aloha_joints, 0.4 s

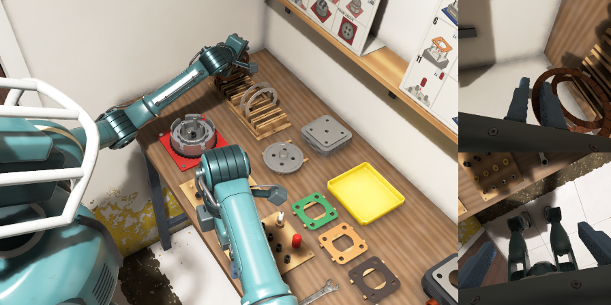R joints 112 25 -81 109 -65 100 -93, 349 -49 288, 0 0 -100, 0 -100 0, 110. L joints 39 40 -3 72 -1 -61 112, 621 621 159, 62 64 -46, -51 -11 -85, 15. Torso joints 401. Base. Camera 214 -482 1047, 21 63 -75, 95 -32 0
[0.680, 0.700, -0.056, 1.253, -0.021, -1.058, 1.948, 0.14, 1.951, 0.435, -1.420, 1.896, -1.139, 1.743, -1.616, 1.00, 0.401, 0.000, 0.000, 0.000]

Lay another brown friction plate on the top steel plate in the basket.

[0.524, 0.760, 0.125, 1.598, 0.118, -1.310, 1.988, 0.00, 1.951, 0.435, -1.420, 1.895, -1.139, 1.743, -1.617, 1.00, 0.401, 0.000, 0.000, 0.000]
